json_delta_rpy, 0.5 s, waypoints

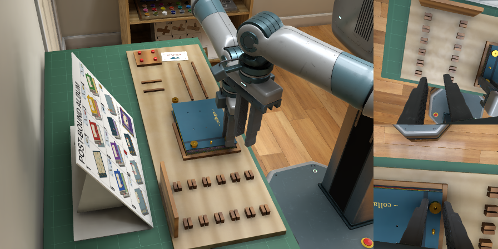R 533 94 63, 0 0 -100, 17 99 0, 27. L 584 273 245, 0 0 -100, 25 -97 0, 29. Base. Camera 959 926 924, -25 -71 -66, -95 31 3

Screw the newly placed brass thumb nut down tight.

{"right": {"position": {"x": -0.1, "y": 0.2, "z": 1.0}, "rotation": {"roll": 0.1, "pitch": 0.1, "yaw": 76.0}}}
